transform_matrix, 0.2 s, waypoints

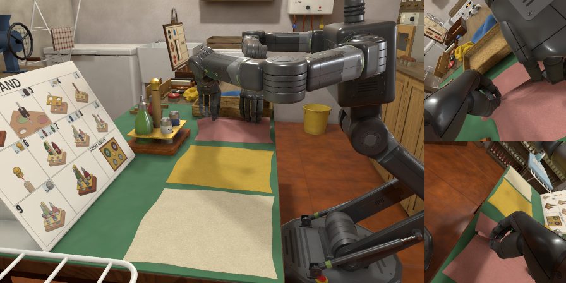R 346 149 51, 0 0 -100, 0 100 0, 0, tips 16 43 123, 21 57 125, 5 57 125, -12 53 122, -27 55 109. L 488 145 50, 0 0 -100, 1 100 0, 0, tips 15 -46 122, 21 -57 125, 4 -55 123, -12 -53 122, -28 -55 109. Base. Camera 332 1235 385, 14 -92 -36, -99 -15 0
right matrix: -1.000 -0.001 0.001 0.346 -0.001 1.000 0.002 0.149 -0.001 0.002 -1.000 0.051; gripper: 0.000; thumb: 0.016 0.043 0.123; index: 0.021 0.057 0.125; middle: 0.005 0.057 0.125; ring: -0.012 0.053 0.122; little: -0.027 0.055 0.109
left matrix: -1.000 0.007 -0.001 0.488 0.007 1.000 0.001 0.145 0.001 0.001 -1.000 0.050; gripper: 0.000; thumb: 0.015 -0.046 0.122; index: 0.021 -0.057 0.125; middle: 0.004 -0.055 0.123; ring: -0.012 -0.053 0.122; little: -0.028 -0.055 0.109
base: 0.000 0.000 0.000

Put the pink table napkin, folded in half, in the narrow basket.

right matrix: -1.000 -0.002 0.000 0.346 -0.002 1.000 0.000 0.148 0.000 0.000 -1.000 0.067; thumb: 0.018 0.065 0.111; index: 0.021 0.044 0.119; middle: 0.005 0.051 0.122
left matrix: -1.000 0.007 -0.002 0.489 0.007 1.000 0.001 0.144 0.002 0.001 -1.000 0.067; thumb: 0.018 -0.064 0.112; index: 0.020 -0.043 0.119; middle: 0.004 -0.051 0.122
